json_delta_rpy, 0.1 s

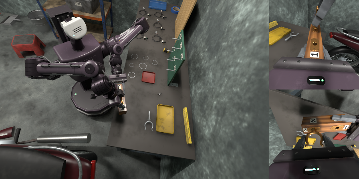R 557 20 174, 17 38 -91, -91 42 0, 60. L 479 55 107, 83 -41 -37, -44 -90 0, 44. Camera 797 -150 836, -34 36 -87, 60 80 9

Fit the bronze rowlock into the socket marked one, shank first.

{"right": {"grip": 0.19}, "left": {"grip": 0.32}}
